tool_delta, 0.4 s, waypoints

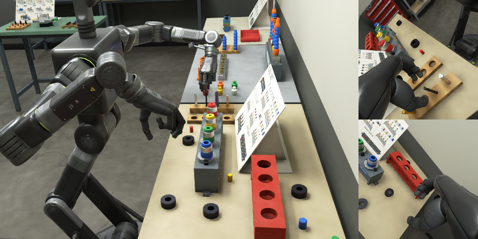R -77 490 868, 0 100 0, 98 0 21, 48, tips 15 15 124, 24 78 125, 6 79 126, -10 41 66, -21 39 60. L 78 700 1661, 0 100 0, 32 0 95, 41, tips 14 -19 124, 24 -74 126, 6 -75 125, -10 -40 66, -21 -39 59. Base. Camera 832, -3 46 89, 100 7 0

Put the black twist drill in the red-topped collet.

R500500500500500500501t500500500i500500500m500500500r500500500l501500500 L499501532500500500483t501492500i500512500m500509500r500500500l500500500 B500500500
